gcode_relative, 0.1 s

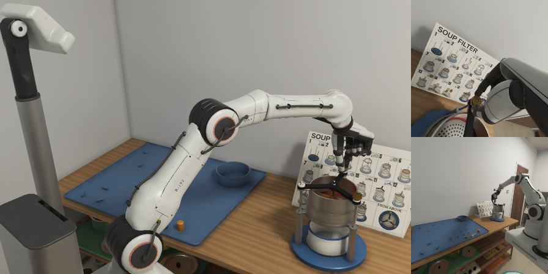R 825 -141 277, 0 0 -100, 100 1 0, 10, tips 16 44 177, 25 86 178, 10 64 99, -14 59 88, -31 58 79. Base. Camera -442 -795 1036, 63 65 -42, 71 -71 -4

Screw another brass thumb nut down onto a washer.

G91 G1 X0.0 Y0.0 Z0.0 A0.0 B0.0 C0.0 S0.0
M100 (thumb) -2.0 -7.7 1.9
M100 (index) -1.6 7.4 2.1
